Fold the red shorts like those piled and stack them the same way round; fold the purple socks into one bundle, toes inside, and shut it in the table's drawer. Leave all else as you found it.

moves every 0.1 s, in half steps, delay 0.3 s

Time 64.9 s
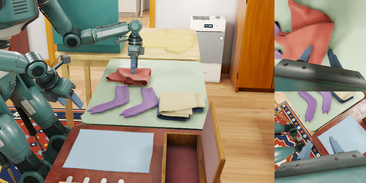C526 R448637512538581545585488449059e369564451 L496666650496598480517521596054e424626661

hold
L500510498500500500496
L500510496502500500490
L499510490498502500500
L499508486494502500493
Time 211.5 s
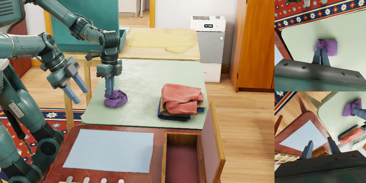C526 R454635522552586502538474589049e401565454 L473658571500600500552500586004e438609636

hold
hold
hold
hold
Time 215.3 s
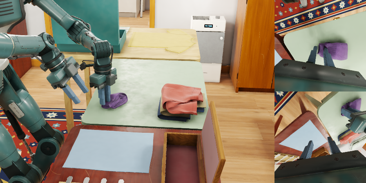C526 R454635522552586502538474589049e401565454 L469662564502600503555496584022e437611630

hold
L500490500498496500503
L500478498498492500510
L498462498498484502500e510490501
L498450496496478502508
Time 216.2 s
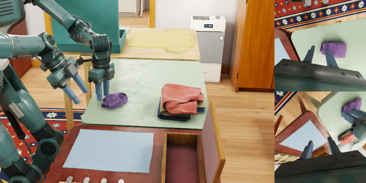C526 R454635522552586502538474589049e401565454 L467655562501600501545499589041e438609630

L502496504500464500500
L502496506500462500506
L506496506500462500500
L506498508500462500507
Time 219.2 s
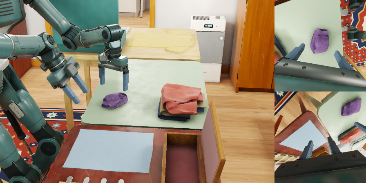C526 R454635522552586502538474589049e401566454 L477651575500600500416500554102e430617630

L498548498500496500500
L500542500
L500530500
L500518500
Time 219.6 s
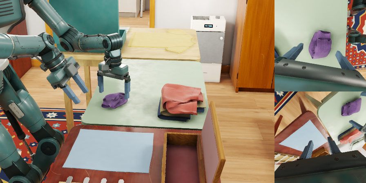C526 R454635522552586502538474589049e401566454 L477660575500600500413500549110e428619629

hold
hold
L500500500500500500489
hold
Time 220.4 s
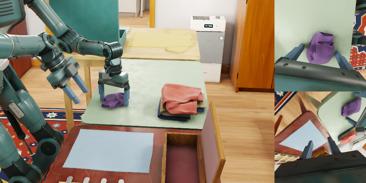C526 R454635522552586502538474589049e401566454 L477668574500600500412500548099e426620629

hold
hold
L500498498500502500489
hold
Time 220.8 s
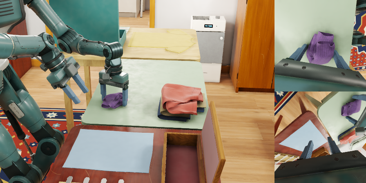C526 R454635522552586502538474589049e401566454 L477668574500600500412500548087e426620629

L502500500
hold
L500500500
hold
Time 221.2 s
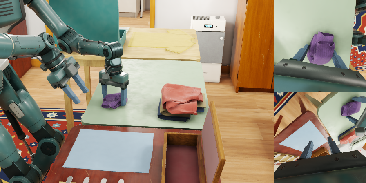C526 R454635522552586502538474589049e401566454 L477667574500600500413500549076e426620628

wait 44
L500500500500500500490
L500500500500500500490
hold
L502500500500500500497
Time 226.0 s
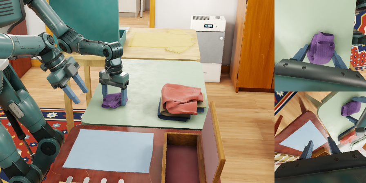C526 R454635522552586502538474589049e401566454 L477667574500600500413500549076e426620628

hold
hold
L500500500500500500490
hold
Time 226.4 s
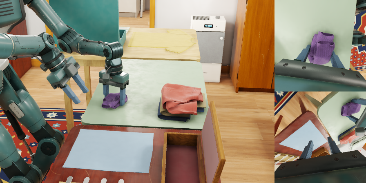C526 R454635522552586502538474589049e401566454 L477667574500600500413500549063e426620628

hold
L500500498
hold
hold
hold
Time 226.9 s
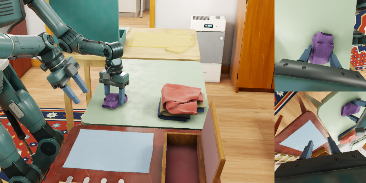C526 R454635522552586502538474589049e401566454 L477667574500600500413500549053e427620628

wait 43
L500500500500500500490
L500500500500500500490
L502500500500500500490
hold
L500500500500498500497
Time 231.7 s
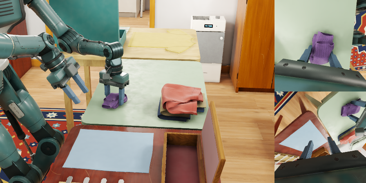C526 R454635522552586502538474589049e401566454 L477667574500600500413500549047e427620628

hold
hold
L500500500500502500490
hold
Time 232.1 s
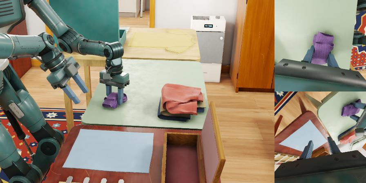C526 R454635522552586502538474589049e401566454 L478667574500600500412500548039e427620628

hold
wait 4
L500500500500500500493
hold
hold
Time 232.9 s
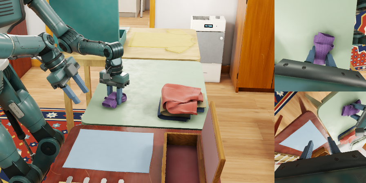C526 R454635522552586502538474589049e401566454 L478667574500600500413500549029e427620628

hold
L500500500500500500492
hold
hold
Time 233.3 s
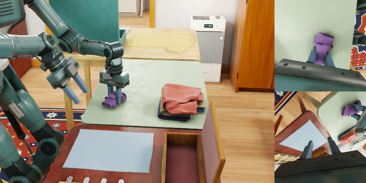C526 R454635522552586502538474589049e401566454 L478667574500600500413500549023e427620628

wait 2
L500502500500500500496
L500498500500500500509e504496506
L500492500500502500500
L502490500
hold
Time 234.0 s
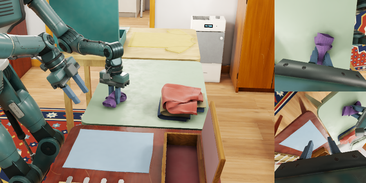C526 R454635522552586502538474589049e401566454 L478667574500600500413500549015e427620628

hold
L500500500
hold
hold
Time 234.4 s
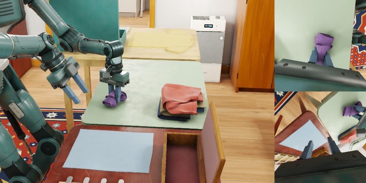C526 R454635522552586502538474589049e401566454 L478666574500600500413500549016e428619629

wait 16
L500500500500500500496
hold
L500500500500500500496
hold
L500500500500500500496
hold
L500500500500500500505
hold
hold
hold
L500496500500502500500
L500492500500504500500
L500484500500506500500
L500478500500510500500
L500474500500512500500
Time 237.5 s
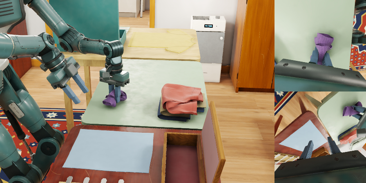C526 R454635522552586502538474589049e401566454 L478666574500600500413500550014e428619629

L500474500500510500500
L500482500500508500500
L500488500
hold
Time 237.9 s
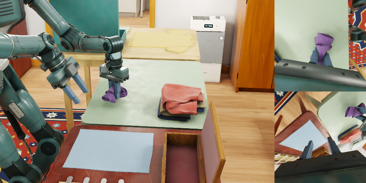C526 R454635522552586502538474589049e401566454 L478661574500600500417500556014e429618629

hold
hold
hold
L500498500500504500500
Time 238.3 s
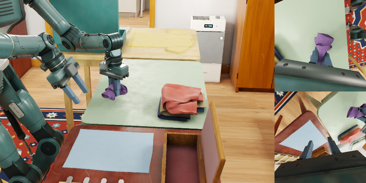C526 R454635522552586502538474589049e401566454 L478659574500600500419500558014e430618630

L500496502500510500500
L502494504502516498500
L502492504502522498500
L502490506502528498500
L502488506502530498500
L500488506500532498500
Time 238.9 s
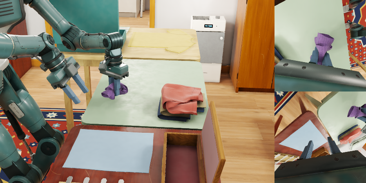C526 R454635522552586502538474589049e401566454 L478658574501600500423500563014e430617630

L500488506500532498500
L502486506502532496500
L502486504502532496500
L502488506502532498500
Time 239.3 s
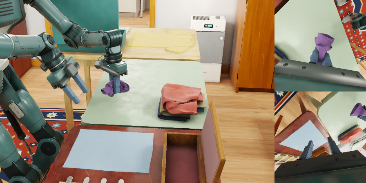C526 R454635522552586502538474589049e401566454 L478655576503600501439501579014e432616633

L502488506502532498500
L502488506502532498500
L502488506502532498500
L502486506500532498500e511486519
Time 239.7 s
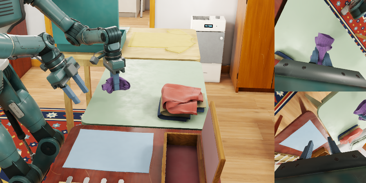C526 R454635522552586502538474589049e401566454 L479653577505600501459501591013e434614636

L502486506500534498500
L502488506502532496500
L502488506502532496500
L502490506502528498500
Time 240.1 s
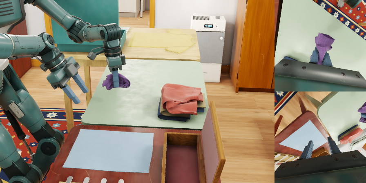C526 R454635522552586502538474589049e401565454 L479650578507600500483501598013e436612639

L500490504500524498500
L500492502500518498500
L502496502500512500500
hold
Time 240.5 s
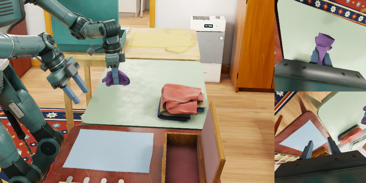C526 R454635522552586502538474589049e401565454 L480647579510600500506500600013e437609642

L500500500
hold
hold
hold
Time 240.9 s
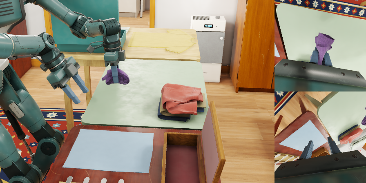C526 R454635522552586502538474589049e401565454 L480646580510599499515500599013e438609643

hold
L498500500
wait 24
B498500501
B497501502
B495501503
B494501504
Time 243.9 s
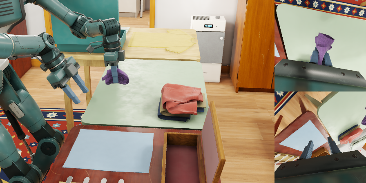C526 R454635522552586502538474589049e401565454 L480646580510599499515500599013e438609644

B493501505
B492502506
B491502506
L500500500 B490502506
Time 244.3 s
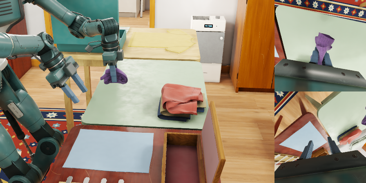C526 R453635524552586503538474589049e400565455 L477646582510599499514500599013e434609645

B490502506
B490502507
B490502507
B490502506
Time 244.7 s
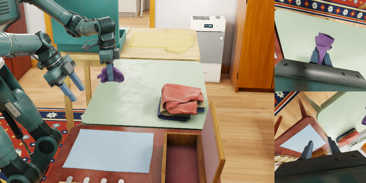C526 R450635527552586504536474590049e398565457 L474646585510599499513500599013e431609648

B491502506
B492502505
B493502505
B495501504
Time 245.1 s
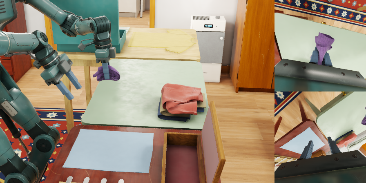C526 R447635530552586505534474590049e397565460 L470646589510599499511500599013e425609651

B496501503
B497501502
hold
B499500500
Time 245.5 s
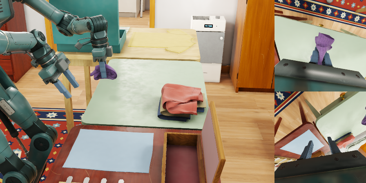C526 R445635533552586505533474591049e395565462 L467646592510599499509500600013e421609653

B498500501
B497500502
B496501503
B494501504
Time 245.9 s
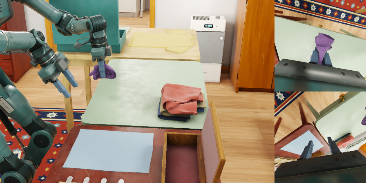C526 R444635534551586506533474591049e395565462 L466646593510599499509500600013e420609654

B492502505
B492502505
B491502506
B490502506
